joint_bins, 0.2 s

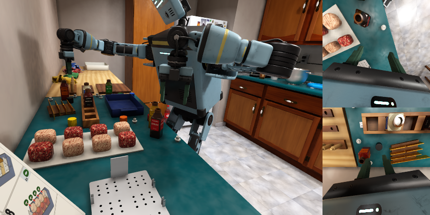R joints 108 67 -75 84 86 -103 -154, 504 -496 192, 0 -2 -100, 17 99 -2, 34. L joints 117 58 -84 120 98 -98 94, 416 260 198, 0 0 -100, -52 86 0, 72. Torso joints 450. Base. Camera 903 657 378, -69 -65 -32, -70 71 7

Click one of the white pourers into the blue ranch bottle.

128 128 128 128 128 128 127 80 128 127 128 128 128 128 129 167 128 118 103 121
